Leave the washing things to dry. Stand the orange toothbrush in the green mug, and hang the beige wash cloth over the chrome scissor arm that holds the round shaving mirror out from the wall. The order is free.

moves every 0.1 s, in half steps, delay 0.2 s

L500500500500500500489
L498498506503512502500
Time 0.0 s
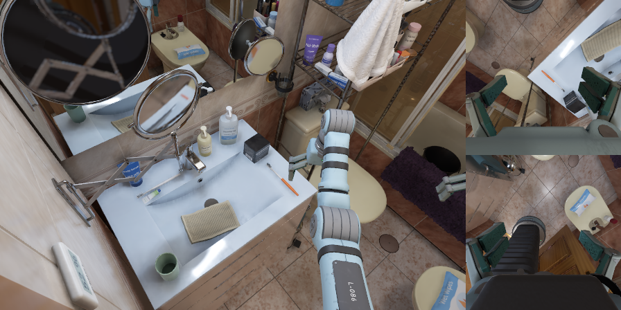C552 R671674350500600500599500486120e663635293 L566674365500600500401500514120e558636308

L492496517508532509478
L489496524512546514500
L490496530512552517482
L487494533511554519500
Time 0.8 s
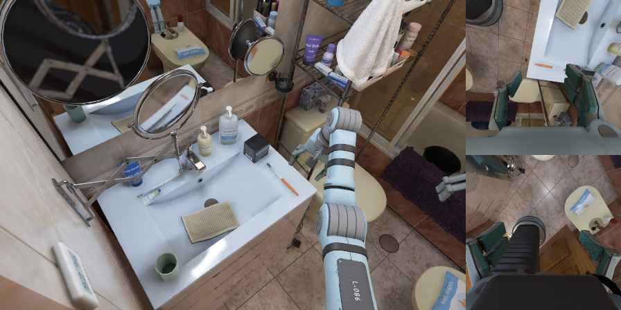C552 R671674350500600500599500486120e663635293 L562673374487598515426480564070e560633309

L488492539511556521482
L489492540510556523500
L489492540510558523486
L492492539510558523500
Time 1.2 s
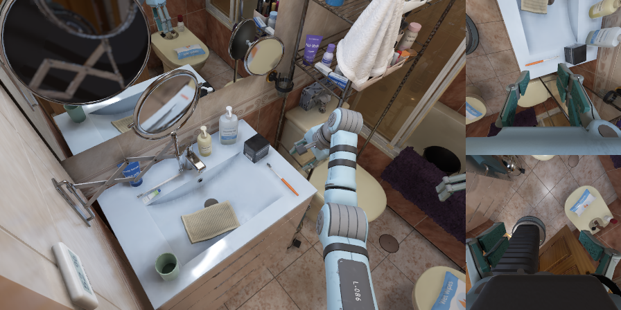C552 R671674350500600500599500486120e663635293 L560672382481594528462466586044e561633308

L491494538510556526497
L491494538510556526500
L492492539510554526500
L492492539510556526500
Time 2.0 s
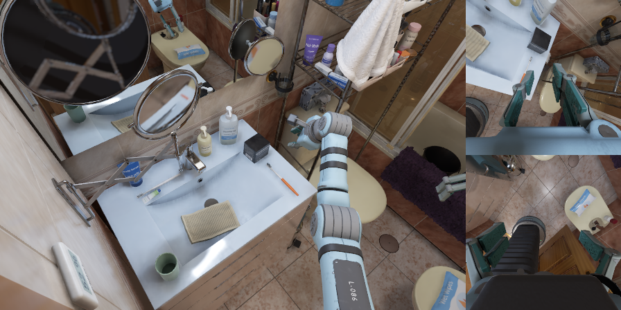C552 R671674350500600500599500486120e663635293 L556669399484582555551459576034e558634309

L495494526510542523500
L495494519509530517500
L498496509
hold
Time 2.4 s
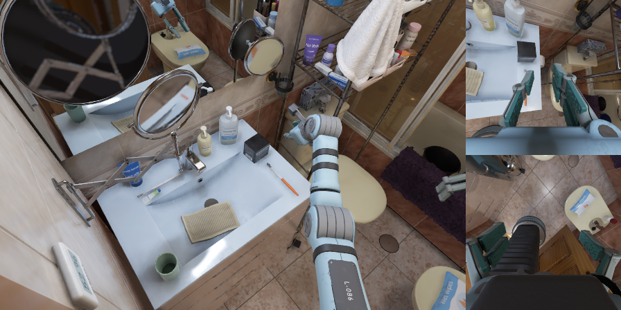C552 R671674350500600500599500486120e663635293 L555668405490575565579466551034e555635309

hold
hold
R500502500 L500502500
R500508500e500510500 L500510500e500510500
R498518499e500522500 L498518499e500522500
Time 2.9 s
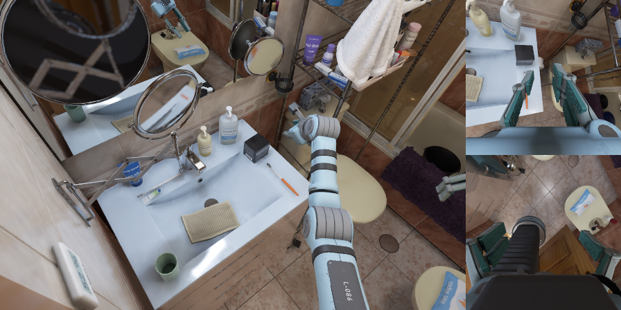C552 R671674350500600500599500486120e663635293 L555667406491574566581467549034e555636308

R500530497e500532500 L498530499e500532500
R500536500e500536500 L500534500e500536500
R500544500e500542500 L500546500e500542500
R500550500e500548500 L500550500e500546500
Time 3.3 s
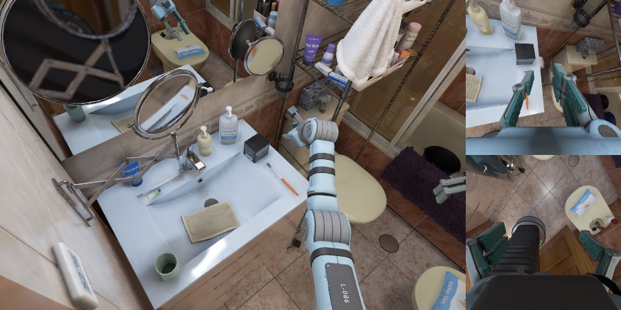C552 R671678350500600500599500486120e663639293 L555671405491574566581466549034e555640308

R500546500e500546500 L500546500e500546500
R500544500e500546500 L501544498e500544500
R500542500e500544500 L501542498e500542500
R501542498e500542500 L500540500e500540500
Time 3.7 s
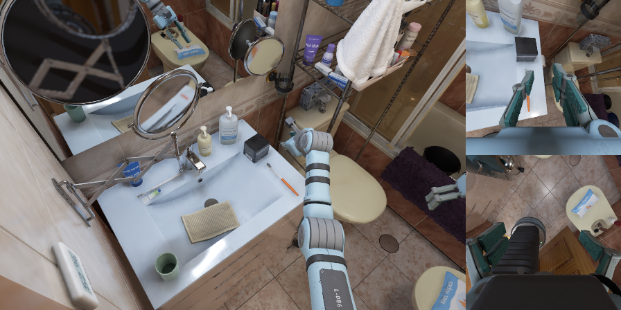C552 R671689350500600500599500486120e663649293 L555682406491574566581467549034e555650308

R501538498e500540500 L500538500e500540500
R500540500e500540500 L500540500e500542500
R500542500e500544500 L500542500e500544500
R498544499e500546500 L500544500e500544500
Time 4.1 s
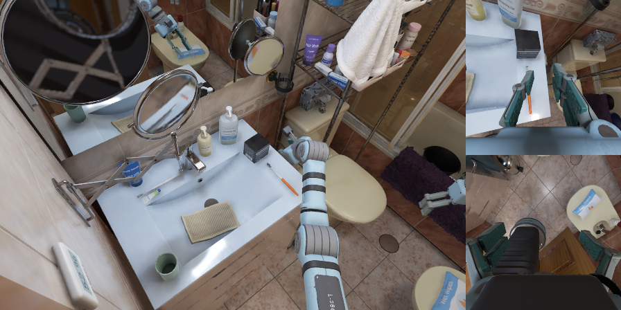C552 R671698350500600500599500486120e663658293 L555691406491574566581466549034e555659308

R500544500e500544500 L500544500e500544500
R500544500e500544500 L500544497e500544500
R500540500e500542500 L500540497e500542500
R500538500e500540500 L500538500e500540500
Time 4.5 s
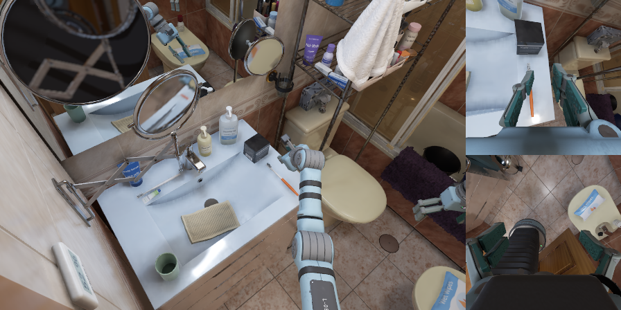C552 R671708350500600500599500486120e663668293 L555701406491574566581466549034e555668308

R498540499e500542500 L500540500e499540502
R500540500e500542500 L500540500e500540500
R500540500e500542500 L500540500e500540500
R501542498e500542500 L500542500e500542500
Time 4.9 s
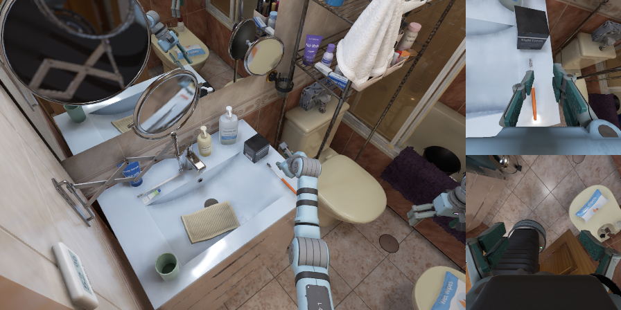C552 R671717350500600500599500486120e663677293 L555710405491574566581467549034e555678308

R501542498e500542500 L500542500e500542500
R500540500e500540500 L500540500e500542500
R498540499e500542500 L500540497e500544500
R498534499e500538500 L500534497e500540500
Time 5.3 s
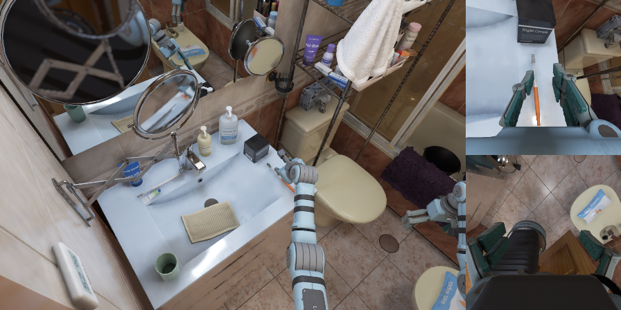C552 R671726350500600500599500486120e663686293 L555719406491574567581466549034e555686308

R500524500e500530503 L500524500e499532502
R500516500e502520501 L500516500e499520502
hold
hold
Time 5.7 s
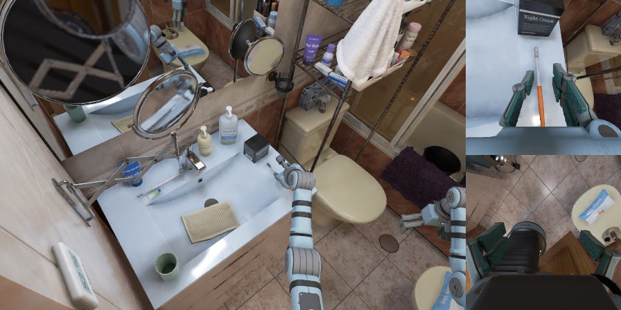C552 R671733350500600500599500486120e663694293 L555726406491574566581466549034e555695308

hold
hold
hold
R500502500 L500504500
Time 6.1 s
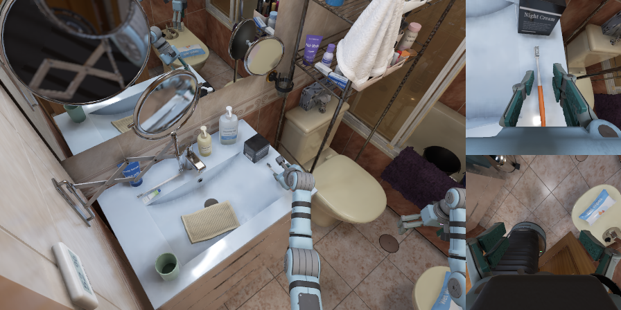C552 R671734350500600500599500486120e663695293 L555727405491574566581466549034e555696308

L503508500
L503510500
L501510498
L501510498
L503510500
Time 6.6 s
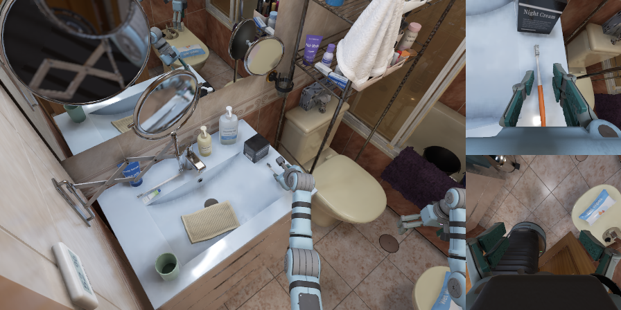C552 R671734350500600500599500486120e663695293 L555728406491574566581467549034e555696308

L503510500
L500508500
L500510500
L500510500
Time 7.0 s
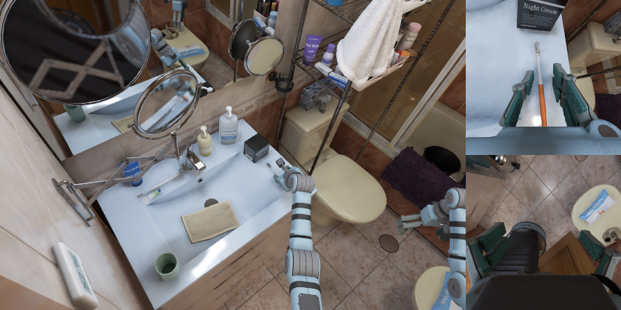C552 R671734350500600500599500486120e663695293 L556731405491574566581467549034e555697308

L500510500
L500510500500502500500
L500500500500500500500
hold
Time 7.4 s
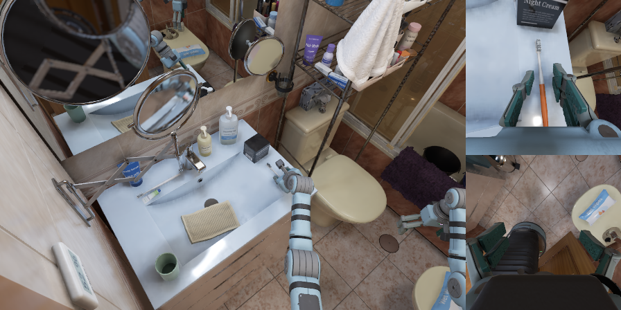C552 R671734350500600500599500486120e663695293 L556732406491574566581466549034e555697308

hold
hold
hold
hold
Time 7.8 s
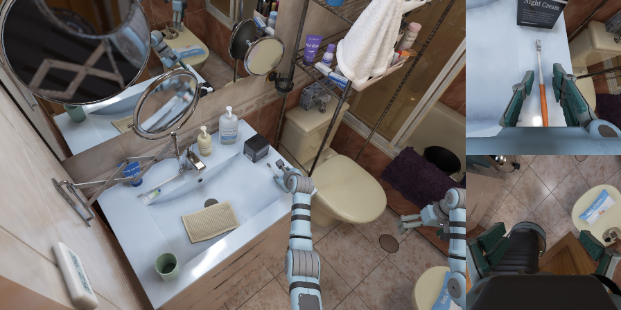C552 R671734350500600500599500486120e663695293 L556732406491574566581467549034e555697308

L500500500500502500466
hold
hold
hold
hold
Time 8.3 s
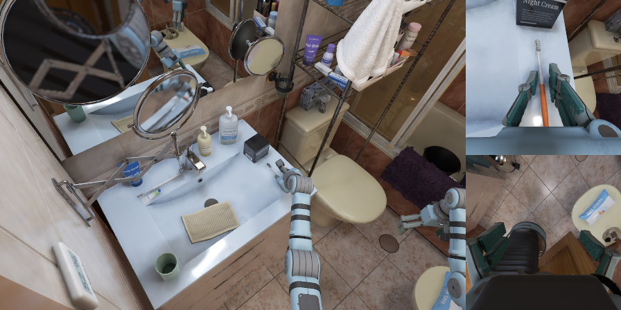C552 R671734350500600500599500486120e663695293 L556733406491574567581467548012e555698308

hold
L500498497
L500486497
L499472494
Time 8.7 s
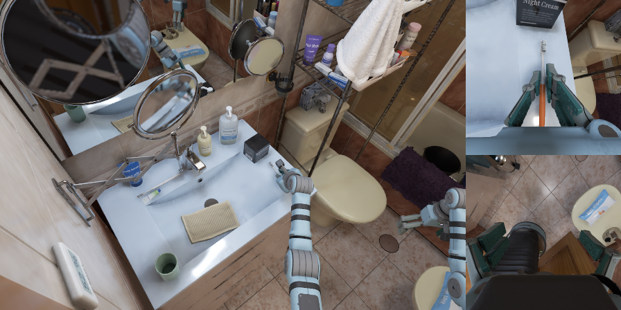C552 R671734350500600500599500486120e663695293 L556732406491574567581467548009e555697308

L500450487
L499440482
L498460486
L499488494
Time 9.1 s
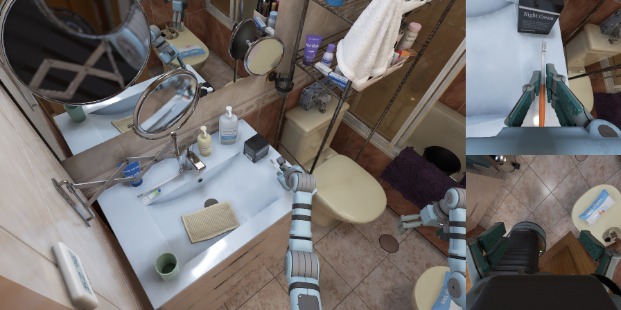C552 R671734350500600500599500486120e663695293 L556724404491574567581466548009e555699308

hold
hold
L463488482501488511500
L425476460502478524500
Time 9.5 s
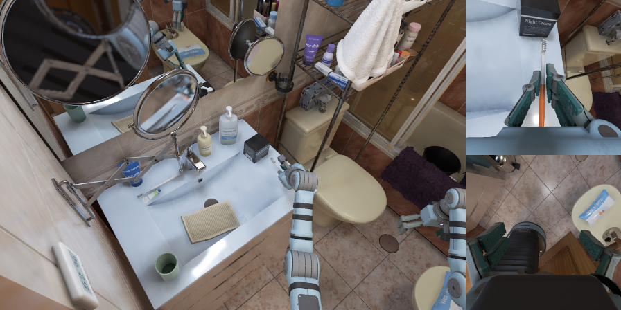C552 R671734350500600500599500486120e663695293 L556721402491574567581467548009e555698308

L406472442502470530500
L400470436504466531500
L400470433506464532500
L399470427507464533500
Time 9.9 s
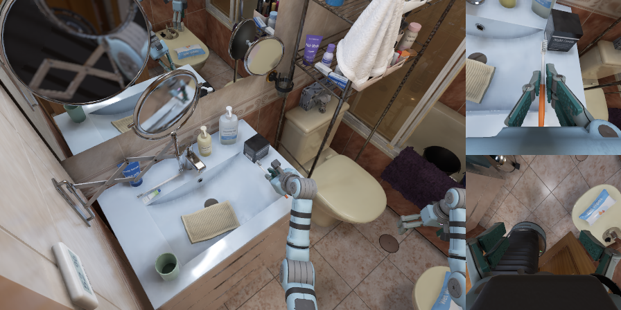C552 R671734350500600500599500486120e663695293 L540716393470569566577477559009e553706305

L400470423507464533500
L401470421507464533500
L402468417507462533500
L406470415506462532500
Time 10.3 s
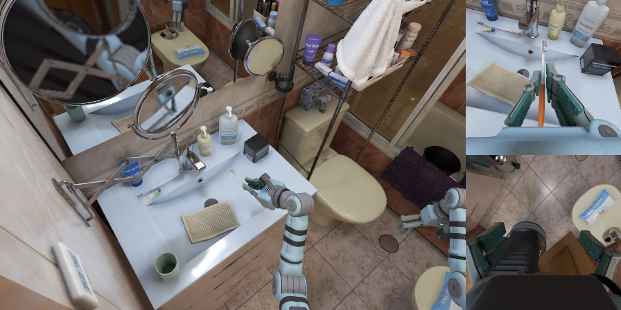C552 R671734350500600500599500486120e663695293 L519709377440554559565489575009e549717299

L409470412506464532500
L410468410506464532500
L411466409507464533500
L414466406506464535500
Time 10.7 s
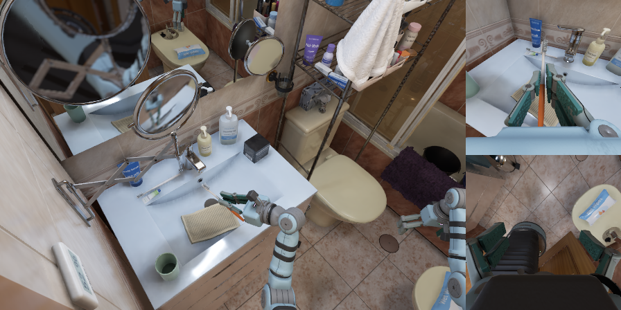C552 R671734350500600500599500486120e663695293 L500703359418535545547497588009e542725293

L418466404505464536500
L419466402505464536500
L425468407505466536500
L431470409504466534500
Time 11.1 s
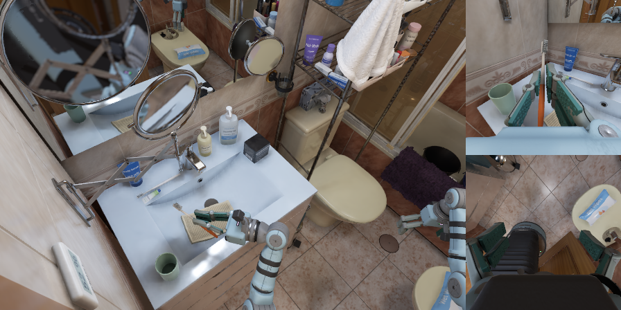C552 R671734350500600500599500486120e663695293 L481696339404511524524501597009e528730284

L439468415506466532500
L451470427504470528500
L471480455502482517500
L492492484
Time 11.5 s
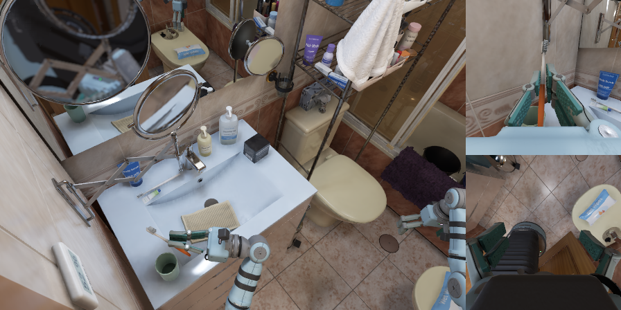C552 R671734350500600500599500486120e663695293 L467689320401486502502501600009e510729272

hold
hold
L477502500
L454506497
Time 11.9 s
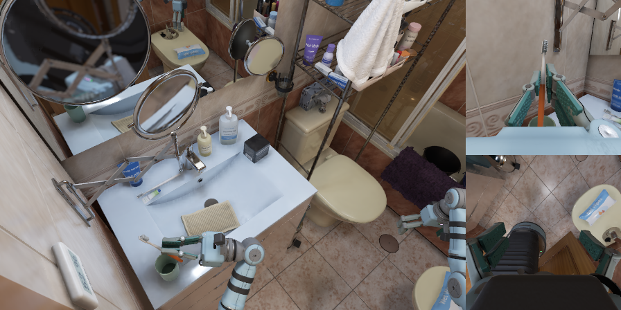C552 R671734350500600500599500486120e663695293 L465687317402481497496500600009e505727269

L447510497500500500500
L454514497
L471524498
L490536500
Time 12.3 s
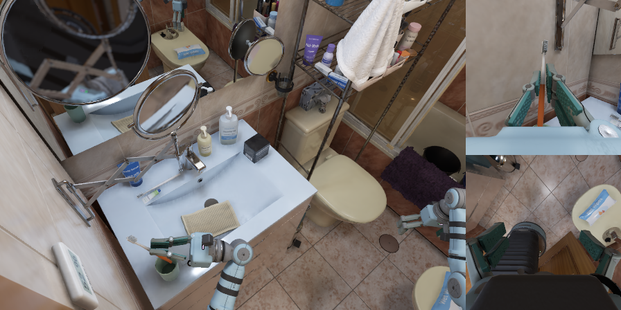C552 R671734350500600500599500486120e663695293 L456689316402480496496500600009e498723265

L503544500
L508548499
L510544500500500500500
L507540500
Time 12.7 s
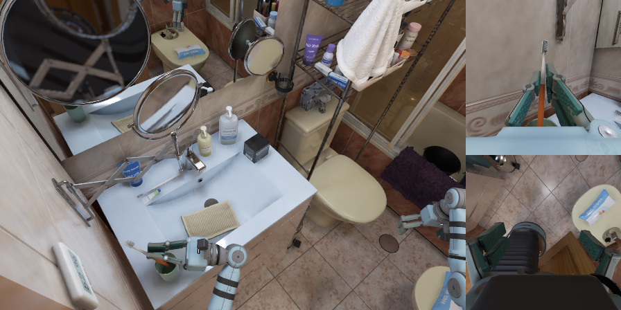C552 R671734350500600500599500486120e663695293 L454697316402480496496500600009e497724262

L507534500
L507528500
L506522499
L504520498500500500527
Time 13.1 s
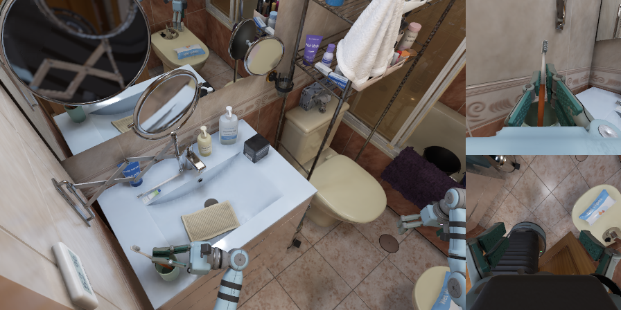C552 R671734350500600500599500486120e663695293 L456706316402480496496500600009e502729261

hold
hold
L500500500
hold
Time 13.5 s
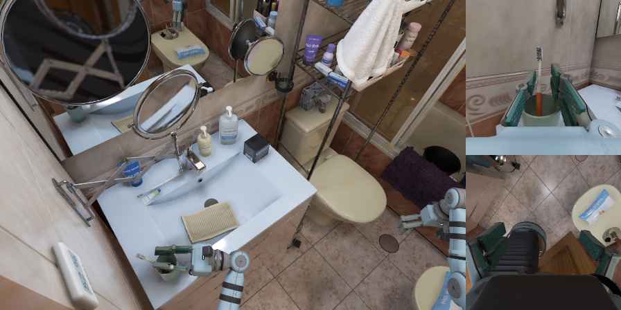C552 R671734350500600500599500486120e663695293 L456709316402480496496500600035e504731260

hold
hold
L523490503500500497500
L545482507498502496503
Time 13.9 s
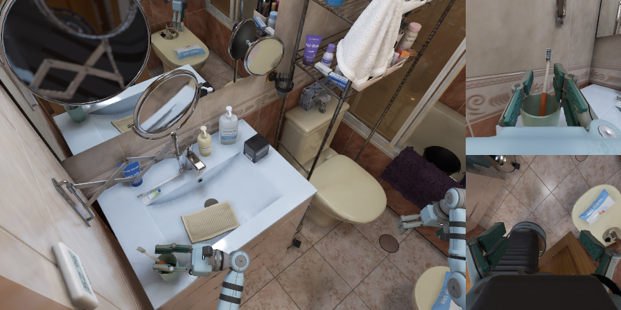C552 R671734350500600500599500486120e663695293 L456709316402480496496500600036e504731260

L547486521493506492500
L537492537487512485503
L527506556480522474500
L515522572474530468505
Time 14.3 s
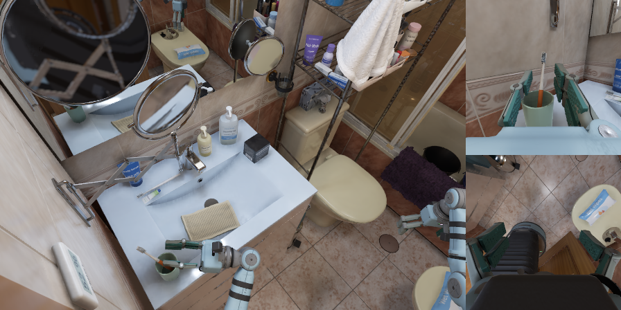C552 R671734350500600500599500486120e663695293 L465707320401486500500504600042e509733263

L510532579471532462500
L510540579469534461504
L511546577469538461500
L514548574469538458500
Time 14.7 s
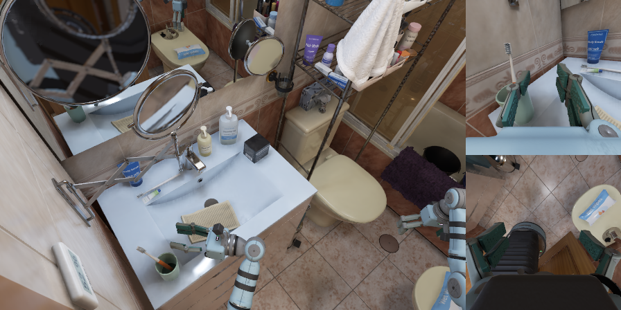C552 R671734350500600500599500486120e663695293 L468712335403513520522520595050e512732270

L516548568469538458503
L517550566470540457500
L518548562472540458500
L517546553473538459500
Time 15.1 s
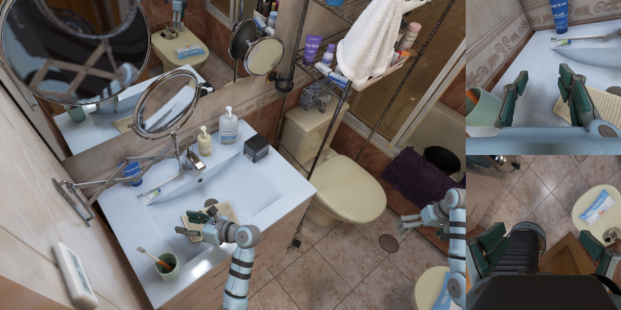C552 R671734350500600500599500486120e663695293 L471722351419546536553530580055e510726277

L517544546476538459500
L518544539481534463500
L512546530489526471500
L507550520496518482500
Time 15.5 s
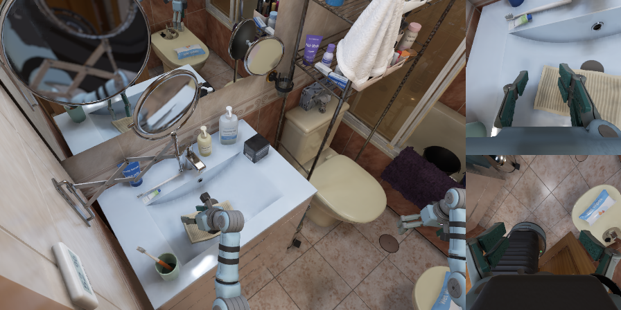C552 R671734350500600500599500486120e663695293 L474733362447574542579525557055e507717283

L501548511500508490500
L499542504501504496500
L497524500
L498508499
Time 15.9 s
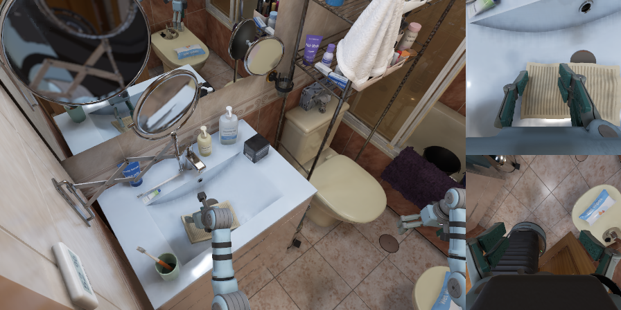C552 R671734350500600500599500486120e663695293 L476743366460581543586517548055e507715285

hold
hold
L501502498
L504504495
L505506494
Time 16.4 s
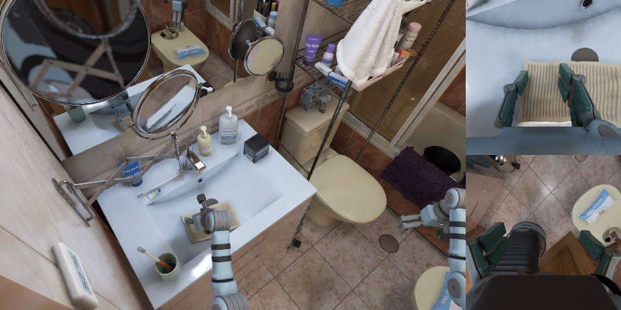C552 R671734350500600500599500486120e663695293 L475745366461581544587517547055e507716284

L505508494
L506508492
L506506492501500498500
L505506494
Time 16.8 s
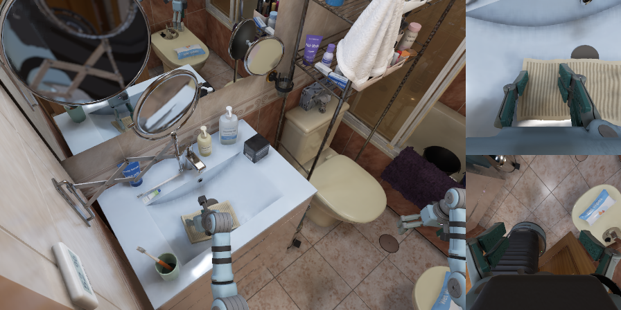C552 R671734350500600500599500486120e663695293 L476747365461581544587517547055e507717282

L505508494
L505508494
L504508495
L501508498
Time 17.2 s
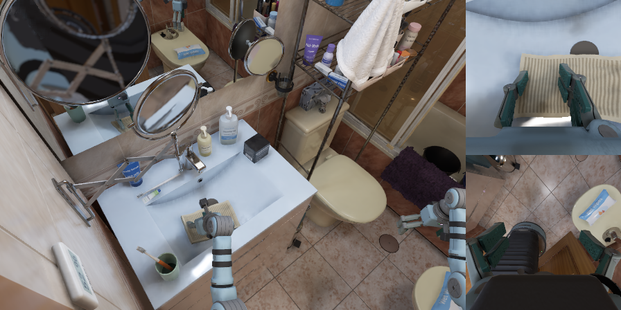C552 R671734350500600500599500486120e663695293 L477748363461581544587516547055e506719280

L500510500
L500510500
L500510500
L501510498
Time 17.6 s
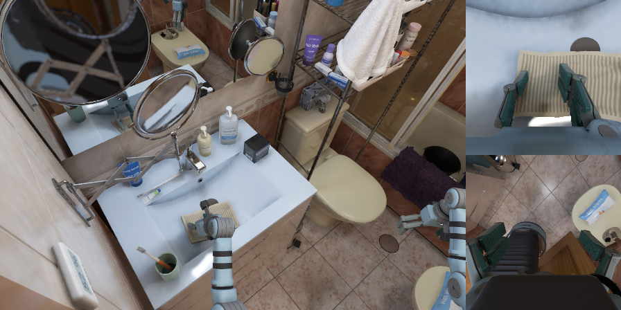C552 R671734350500600500599500486120e663695293 L478750363461581544587516547055e506720280

L500500500
hold
hold
hold
